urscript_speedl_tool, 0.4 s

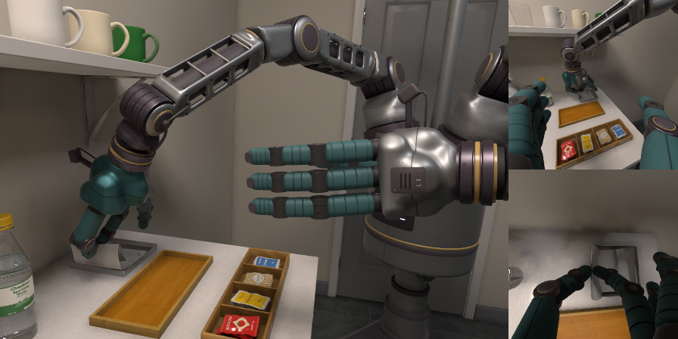R -344 336 695, -43 88 21, 24 -12 96, 0, tips 0 -17 233, 37 139 225, 0 10 236, -37 139 225. L 84 120 560, -83 13 54, 55 1 84, 202, tips 0 120 232, 37 -117 234, 0 -117 234, -37 -117 234. Camera 1320, 1 21 98, 100 -4 0

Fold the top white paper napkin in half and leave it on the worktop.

speedl(in_tool([-0.038, -0.080, 0.024, 0.07, 0.11, -0.49]), a=5) # right
rq_move(255) # right
set_thumb([0.000, 0.000, 0.000]) # right
set_index([0.000, 0.000, 0.000]) # right
set_middle([0.000, 0.000, 0.000]) # right
set_ring([0.000, 0.000, 0.000]) # right
speedl(in_tool([0.000, 0.001, -0.001, 0.00, 0.00, 0.00]), a=5) # left
rq_move(0) # left
set_thumb([0.000, 0.000, 0.000]) # left
set_index([0.000, 0.000, 0.000]) # left
set_middle([0.000, 0.000, 0.000]) # left
set_ring([0.000, 0.000, 0.000]) # left
